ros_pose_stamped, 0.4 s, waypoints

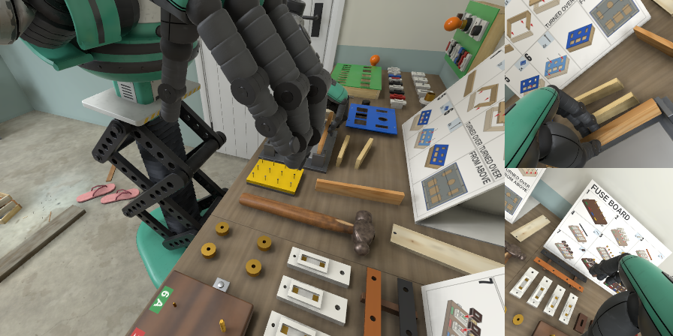R 452 -365 1097, 0 0 -100, 100 0 0, 96, tips 15 -12 123, 21 106 124, 4 106 125, -13 107 122, -28 104 102. L 492 82 872, 3 4 -100, -100 -5 -3, 5, tips 15 -37 124, 23 -56 126, 6 -57 125, -10 -43 56, -22 -42 51. Base. Camera 536 -516 1185, -32 72 -62, 92 39 -2
right_pose: {position: {x: 0.4519, y: -0.3654, z: 1.0968}, orientation: {x: -0.707, y: -0.707, z: 0.000, w: 0.000}}
right_gripper: {position: 0.0960}
right_thumb: {thumb_x: 0.0149, thumb_y: -0.0120, thumb_z: 0.1231}
right_index: {index_x: 0.0211, index_y: 0.1056, index_z: 0.1242}
right_middle: {middle_x: 0.0039, middle_y: 0.1063, middle_z: 0.1253}
right_ring: {ring_x: -0.0125, ring_y: 0.1067, ring_z: 0.1216}
right_little: {little_x: -0.0282, little_y: 0.1044, little_z: 0.1022}
left_pose: {position: {x: 0.4922, y: 0.0819, z: 0.8722}, orientation: {x: -0.724, y: 0.689, z: 0.004, w: 0.024}}
left_gripper: {position: 0.0045}
left_thumb: {thumb_x: 0.0146, thumb_y: -0.0365, thumb_z: 0.1241}
left_index: {index_x: 0.0231, index_y: -0.0555, index_z: 0.1257}
left_middle: {middle_x: 0.0064, middle_y: -0.0565, middle_z: 0.1252}
left_ring: {ring_x: -0.0103, ring_y: -0.0427, ring_z: 0.0556}
left_little: {little_x: -0.0220, little_y: -0.0419, little_z: 0.0508}
base: {forward: 0.0000, left: 0.0000, turn_left: 0.000}

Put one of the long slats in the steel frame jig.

right_pose: {position: {x: 0.4520, y: -0.3655, z: 1.0969}, orientation: {x: -0.707, y: -0.707, z: 0.000, w: 0.000}}
left_pose: {position: {x: 0.4952, y: 0.0810, z: 0.8563}, orientation: {x: -0.725, y: 0.689, z: -0.011, w: 0.007}}
left_gripper: {position: 0.0000}
left_thumb: {thumb_x: 0.0178, thumb_y: -0.0582, thumb_z: 0.1156}
left_index: {index_x: 0.0210, index_y: -0.0437, index_z: 0.1210}
left_middle: {middle_x: 0.0051, middle_y: -0.0471, middle_z: 0.1205}
left_ring: {ring_x: -0.0106, ring_y: -0.0421, ring_z: 0.0562}
left_little: {little_x: -0.0213, little_y: -0.0410, little_z: 0.0514}
base: {forward: -0.0001, left: 0.0002, turn_left: -0.001}
